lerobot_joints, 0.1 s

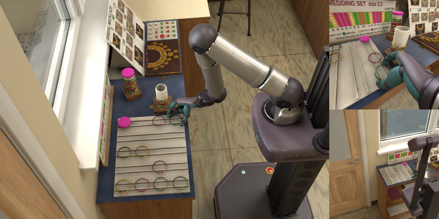R joints 22 60 -14 127 -25 -63 56, 453 -155 23, 44 36 -82, 70 -71 7, 58, tips 15 10 124, 23 82 125, 7 83 125, -10 41 66, -21 39 59. Torso joints 766. Base. Camera 451 798 1297, 3 -62 -78, -100 3 -6
{"j1.pos": 21.7, "j2.pos": 59.9, "j3.pos": -14.3, "j4.pos": 127.2, "j5.pos": -25.4, "j6.pos": -62.8, "j7.pos": 56.5, "grip.pos": 60, "thumb_x.pos": 15.1, "thumb_y.pos": 10.1, "thumb_z.pos": 124.3, "index_x.pos": 23.5, "index_y.pos": 82.2, "index_z.pos": 125.5, "middle_x.pos": 6.5, "middle_y.pos": 83.4, "middle_z.pos": 125.3, "ring_x.pos": -9.6, "ring_y.pos": 40.6, "ring_z.pos": 65.9, "little_x.pos": -21.0, "little_y.pos": 39.4, "little_z.pos": 59.2, "t1.pos": 766.3, "forward.pos": 0.0, "left.pos": 0.0, "turn_left.pos": 0.0}

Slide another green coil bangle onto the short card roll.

{"j1.pos": 21.7, "j2.pos": 60.0, "j3.pos": -14.2, "j4.pos": 127.2, "j5.pos": -25.3, "j6.pos": -62.8, "j7.pos": 56.4, "grip.pos": 44, "thumb_x.pos": 15.1, "thumb_y.pos": 14.2, "thumb_z.pos": 124.3, "index_x.pos": 23.5, "index_y.pos": 81.7, "index_z.pos": 125.5, "middle_x.pos": 6.5, "middle_y.pos": 81.6, "middle_z.pos": 125.2, "ring_x.pos": -9.5, "ring_y.pos": 40.6, "ring_z.pos": 62.8, "little_x.pos": -21.0, "little_y.pos": 39.4, "little_z.pos": 55.9, "t1.pos": 766.2, "forward.pos": 0.0, "left.pos": 0.0, "turn_left.pos": 0.0}
